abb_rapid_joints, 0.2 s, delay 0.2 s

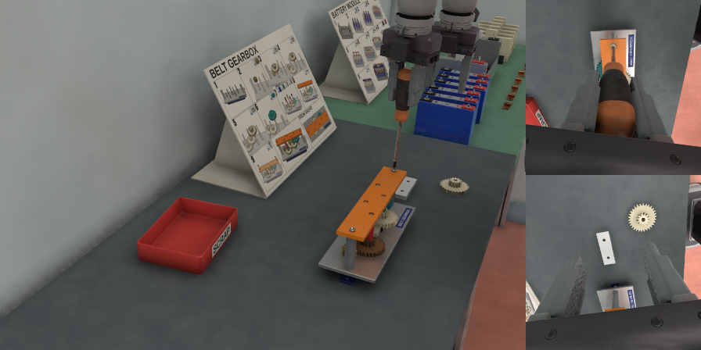R joints 17 9 29 117 0 24 -107, 346 -278 1081, 1 0 -100, -100 1 -1, 60. L joints -39 20 28 88 0 45 115, 382 -68 1115, 0 0 -100, -97 23 0, 30. Torso joints 852. Base. Camera 127 1055 1541, 38 -79 -47, -90 -45 2
T_ROB_R: MoveAbsJ [17.1,9.0,29.1,116.9,-0.2,24.4,-106.7], vmax, fine, tool0;
T_ROB_R: g_MoveTo 60.5;
T_ROB_L: MoveAbsJ [-38.6,19.9,27.5,87.7,-0.3,44.9,115.5], vmax, fine, tool0;
T_ROB_L: g_MoveTo 30.0;
Set_torso [852.1];
Set_base [0.0,0.0,0.0];

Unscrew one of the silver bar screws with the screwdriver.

T_ROB_L: MoveAbsJ [-38.5,19.8,27.5,87.9,-0.1,44.8,62.8], vmax, fine, tool0;
T_ROB_L: g_MoveTo 20.7;
Set_base [0.1,-0.1,0.0];
